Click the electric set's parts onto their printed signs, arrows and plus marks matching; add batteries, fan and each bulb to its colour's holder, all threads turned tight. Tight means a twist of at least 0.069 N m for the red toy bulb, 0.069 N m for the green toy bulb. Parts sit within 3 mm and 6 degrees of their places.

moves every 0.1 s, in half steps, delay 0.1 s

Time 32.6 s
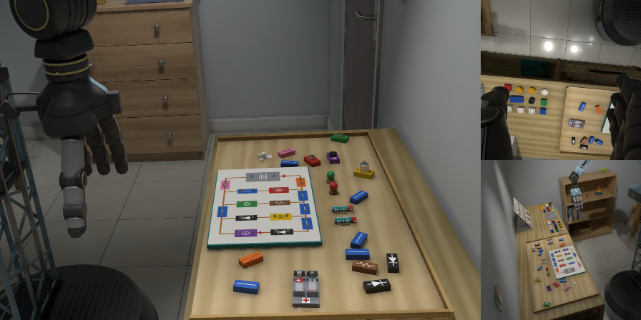C526 R438597435500600500498500600152t500408676i530590678m500590678r470590678e367446478

hold
B505500500
B516500500
B526500500
B526500500
B515500500
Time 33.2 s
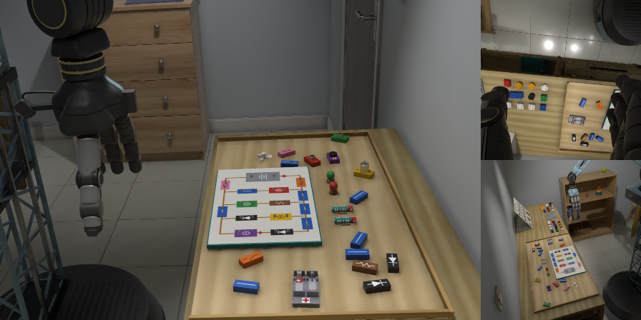C526 R446597435500600500498500600152t500408676i530590678m500590678r470590678e373446478

hold
hold
hold
hold
hold
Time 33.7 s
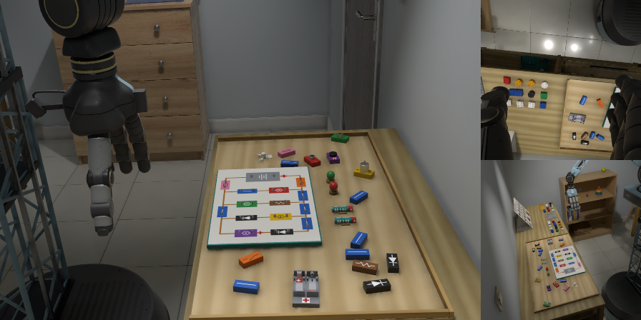C526 R448597435500600500498500600152t500408676i530590678m500590678r470590678e377447478

hold
hold
hold
hold
hold
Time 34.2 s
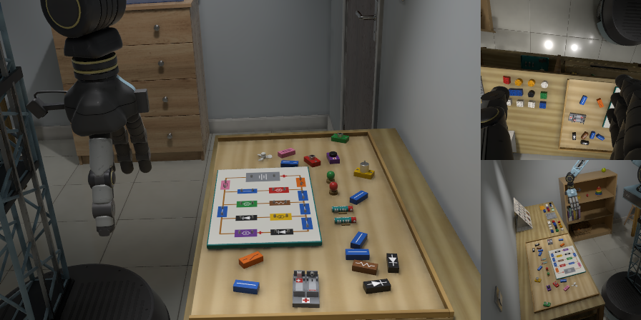C526 R448597435500600500498500600152t500408676i530590678m500590678r470590678e377447478

R500498500
Re499502502
hold
Re497504503
Re495504503
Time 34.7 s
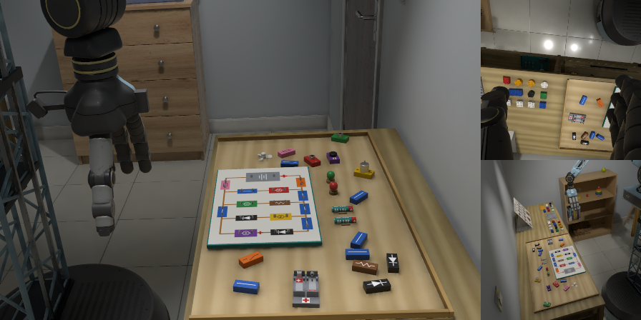C526 R448597435500600500498500600152t500408676i530590678m500590678r470590678e377447478

Re495506505
Re495506505
Re493508506
Re494510508
Re494510508
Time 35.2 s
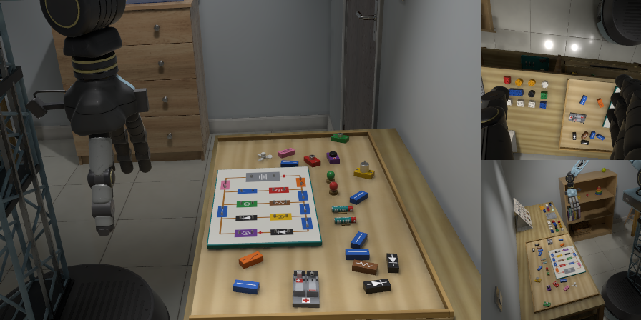C526 R448597435500600500498500600152t500408676i530590678m500590678r470590678e375448480

Re494510508
Re492510508
Re492514510
Re490514511
Re490514511
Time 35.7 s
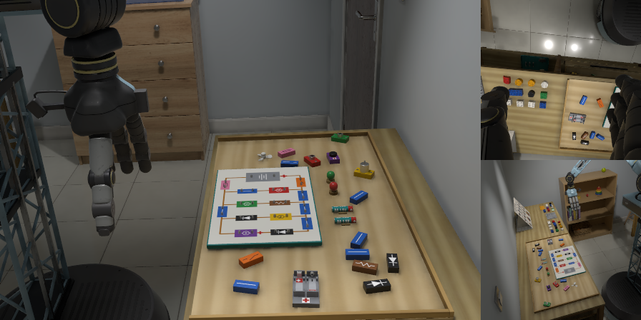C526 R448597436500600500498500600152t500408676i530590678m500590678r470590678e374451482

Re490514511
Re493516512
R500498500e491518513
R500498500e491518513
Re493518512
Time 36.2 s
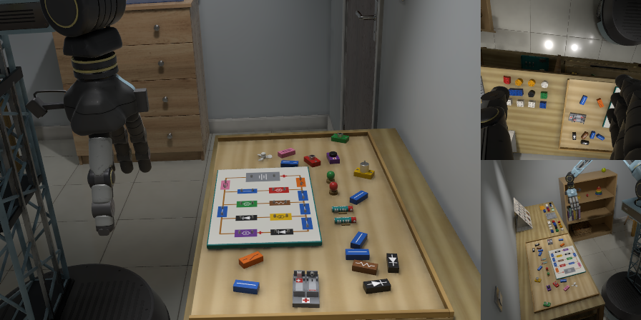C526 R448597436500600500498500600152t500408676i530590678m500590678r470590678e371457486

Re493518512
Re493520512
Re493520512
Re493520512
Re493520512
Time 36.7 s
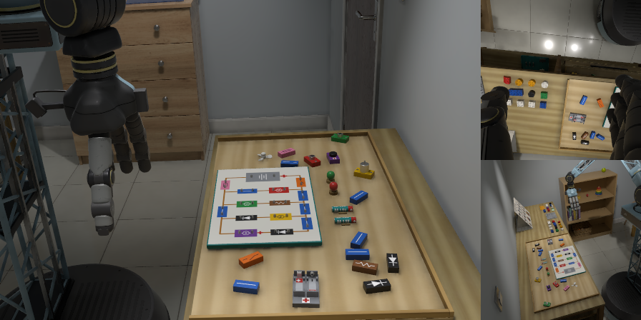C526 R448597435500600500498500600152t500408676i530590678m500590678r470590678e369460488

Re493520514
Re493522514
Re493524514
Re493524514
Re493524514
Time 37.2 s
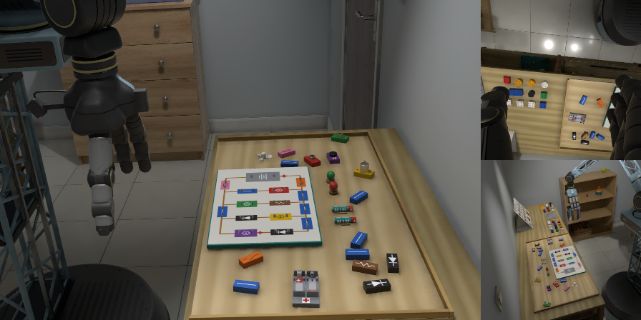C526 R448597436500600500498500600152t500408676i530590678m500590678r470590678e367466492

Re495524514
Re495524514
R500500500e495524514
Re495526514
Re495526514
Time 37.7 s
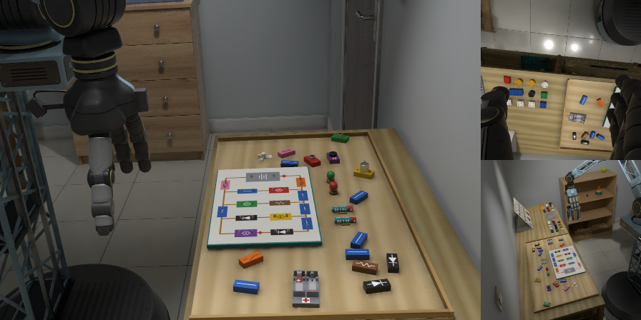C526 R448597435501600500498500600152t500408676i530590678m500590678r470590678e365472496

R500500500e495526514
Re497526513
Re497526513
Re497526513
R500500500e497526513
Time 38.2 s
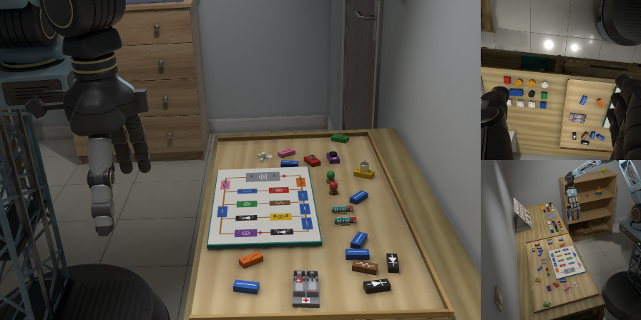C526 R448597435501600500498500600152t500408676i530590678m500590678r470590678e364479500

Re497528513
R500502500e497530513
Re497530513
Re499524511
Re500520508
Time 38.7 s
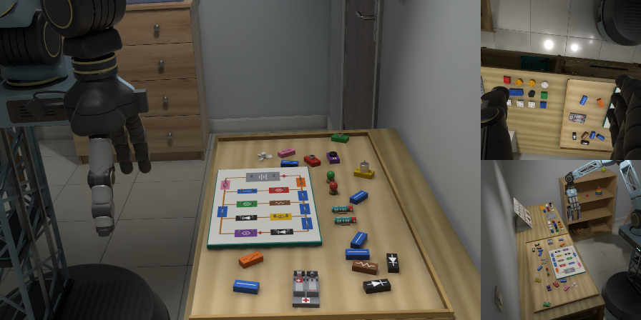C526 R448597436501600500498500600152t500408676i530590678m500590678r470590678e363488504

Re500518506
Re500518506
Re500516506
Re501514506
R500502500
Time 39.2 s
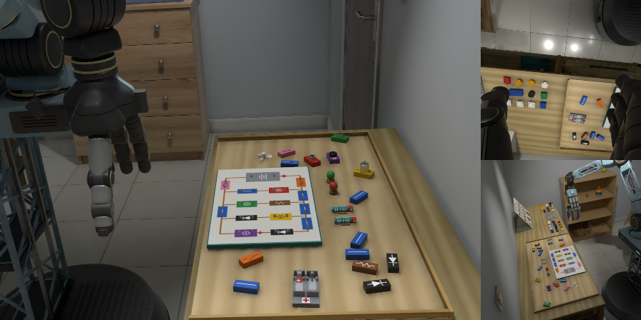C526 R448597436500600500498500600152t500408676i530590678m500590678r470590678e363491506

Re500510502
hold
Re500510502
hold
hold
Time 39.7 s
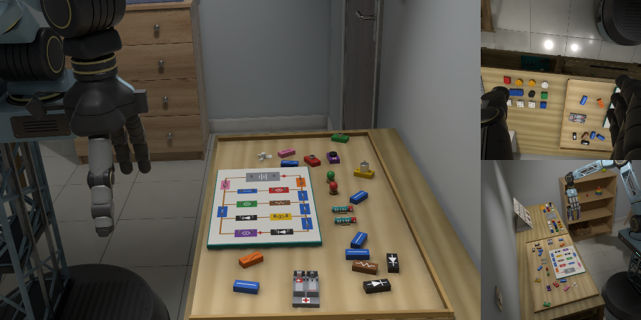C526 R448597435500600500498500600152t500408676i530590678m500590678r470590678e363493507

hold
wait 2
Ri500507497r500507497
Ri500517491r500517491
Ri500523487r500523487
Ri500522486r500522486
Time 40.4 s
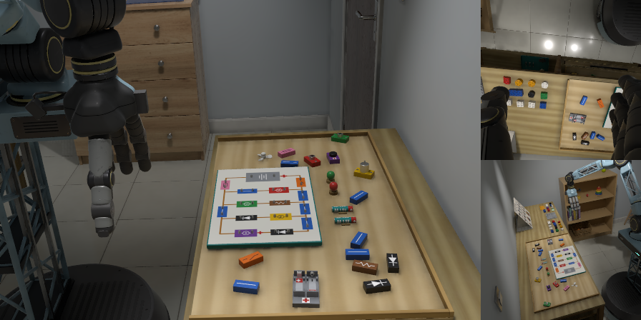C526 R448597435500600500498500600152t500408676i530597675m500590678r470597675e363494507

Ri500516489r500516489
Ri500511492r500511492
Ri500507494r500507494
hold
hold
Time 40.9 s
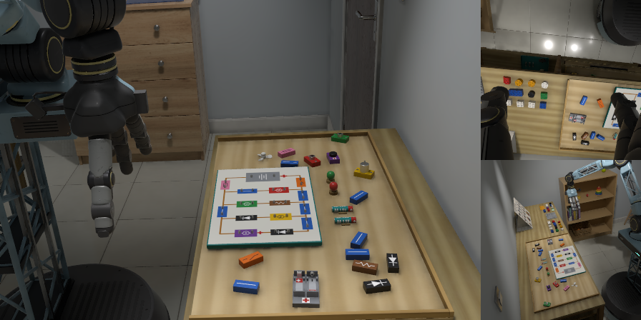C526 R448597435500600500498500600152t500407676i530623658m500590678r470623658e363494507

R500500498
R499504496498498500500
R498508492495498503500
R495510489493496504500
R494512483491494504500
